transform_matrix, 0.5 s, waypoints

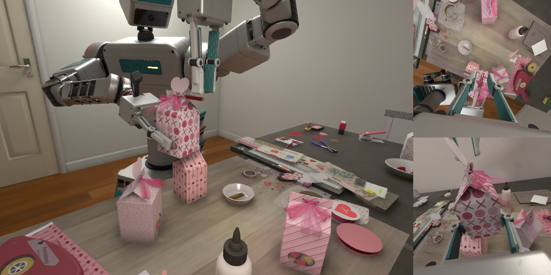R 559 400 943, 24 91 -34, 97 -26 0, 71. L 577 473 1078, 0 0 -100, 97 -24 0, 30. Camera 1026 664 1133, -87 -35 -33, -38 92 3
right matrix: 0.090 0.966 0.243 0.559 0.332 -0.259 0.907 0.400 0.939 -0.001 -0.344 0.943; gripper: 0.071
left matrix: 0.241 0.970 -0.003 0.577 0.970 -0.241 0.000 0.473 -0.001 -0.003 -1.000 1.078; gripper: 0.030

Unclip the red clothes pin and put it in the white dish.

right matrix: 0.091 0.966 0.244 0.559 0.332 -0.260 0.907 0.400 0.939 -0.002 -0.344 0.943; gripper: 0.069
left matrix: 0.250 0.968 -0.002 0.580 0.968 -0.250 -0.001 0.472 -0.001 -0.002 -1.000 1.057
